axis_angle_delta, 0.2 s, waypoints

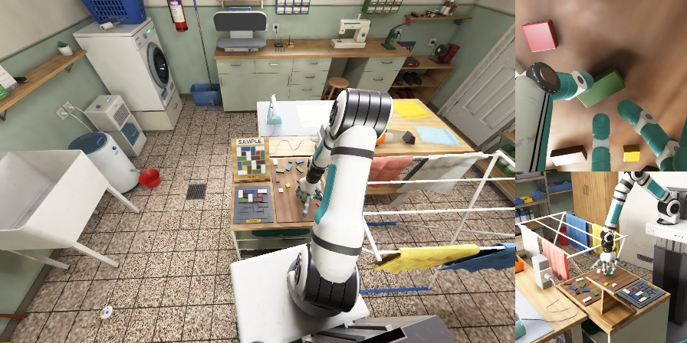R 458 -199 41, 0 0 -100, 71 71 0, 34, tips 0 -25 147, 112 -36 129, 15 20 147, -15 20 147, -112 -36 130. Base. Camera 16 167 885, 61 -15 -78, -24 -97 0

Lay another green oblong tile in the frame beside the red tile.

position: -0.1 0.0 -0.6; rotation: 0.00 0.03 -1.00 1.8; gripper: 2.6; thumb: 0.0 0.6 0.0; index: 0.0 0.0 0.0; middle: -0.3 -0.4 0.0; ring: 0.3 -0.5 0.0; little: -0.2 0.0 -0.1
base: 0.0 0.0 0.0
